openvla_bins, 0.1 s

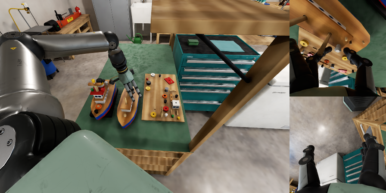R 509 235 234, 0 66 75, -84 -41 36, 126, tips 0 -75 145, 23 74 147, 0 74 147, -23 74 147. L -85 -44 721, 23 65 73, -43 -60 67, 30, tips 0 25 145, 23 -101 130, 0 -23 147, -23 -102 130. Base. Head 33 48. Camera 1466, 0 -66 -75

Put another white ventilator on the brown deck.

128 128 128 128 128 128 255 128 128 128 128 128 128 128 128 128 128 128 128 129 125 124 128 128 128 62 128 128 128 128 128 128 128 128 128 128 128 128 128 128 128 128 128
